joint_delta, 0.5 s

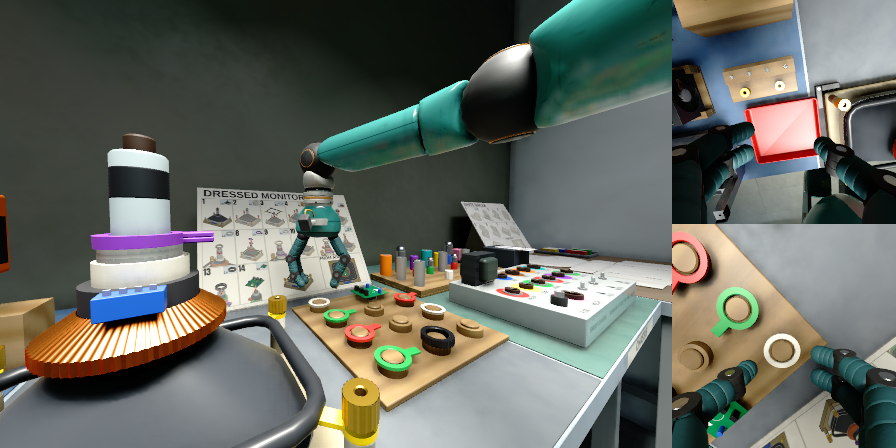R joints 120 31 -86 54 100 -84 -24, 633 -30 69, 0 0 -100, 31 95 0, 48, tips 0 -33 146, 12 32 147, -12 32 147. L joints 131 112 -78 131 -62 99 -30, 346 333 228, 0 0 -100, 17 -99 0, 53, tips 0 36 145, 12 -34 146, -12 -35 147. Torso joints 365. Base. Head -7 2. Camera 183 -11 197, 99 -12 -4, -12 -99 0

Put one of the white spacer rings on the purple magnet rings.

R480500499508487517504499t500499500i500500500m500500500 L500500500500500500500501t500500500i500501500m500501500 B500500500 E500500
